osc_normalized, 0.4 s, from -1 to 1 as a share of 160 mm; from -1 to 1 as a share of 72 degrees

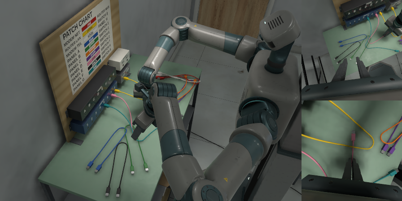R 573 -31 14, 3 -13 -99, -98 -22 0, 4. L 474 335 262, 36 -10 -93, -27 -96 0, 36. Base. Camera 211 977 1054, 24 -70 -67, -94 -34 2

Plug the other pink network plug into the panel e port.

[-0.013, 0.049, 0.063, 0.000, 0.000, 0.000, 1.00, 0.000, 0.000, 0.000, 0.000, 0.000, 0.000, 0.44, 0.000, 0.000, 0.000]
